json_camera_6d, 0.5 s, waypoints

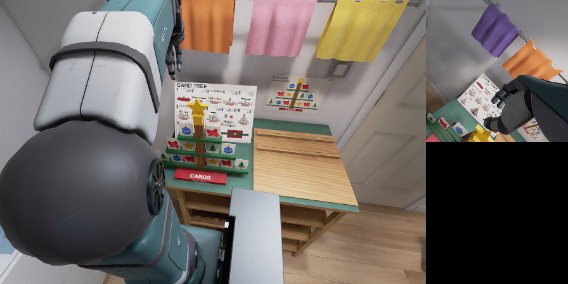R -114 -209 582, -2 66 75, 1 -75 66, 31, tips 15 24 125, 21 69 125, 4 70 125. Base. Head -80 47. Camera 1650, 0 -68 -73
{"arm": {"position": [-0.114, -0.209, 0.582], "rotation": [-1.000, -0.022, -0.012, 0.008, -0.753, 0.658], "gripper": 0.031, "thumb": [0.015, 0.024, 0.125], "index": [0.021, 0.069, 0.125], "middle": [0.004, 0.070, 0.125]}, "base": [0.000, 0.000, 0.000], "head": [-1.396, 0.821]}

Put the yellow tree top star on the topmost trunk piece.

{"done": true}
